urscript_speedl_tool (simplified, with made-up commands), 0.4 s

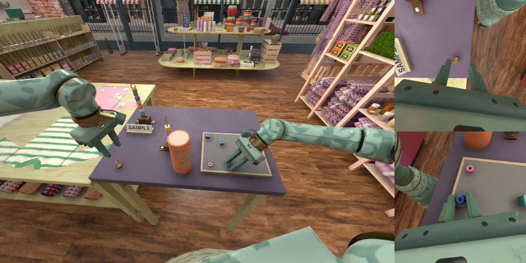R 135 473 293, -67 70 -24, -35 -1 94, 24. L -289 358 284, 0 100 -1, -28 -1 -96, 38. Base. Camera 1472, 0 70 71, 100 0 0

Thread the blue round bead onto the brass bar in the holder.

right: speedl(in_tool([0.152, 0.056, -0.090, 0.01, 0.00, 0.00]), a=5)
right: rq_move(210)
left: speedl(in_tool([0.000, 0.000, 0.000, 0.00, 0.00, 0.00]), a=5)
left: rq_move(167)
set_base([0.000, 0.000, 0.000])
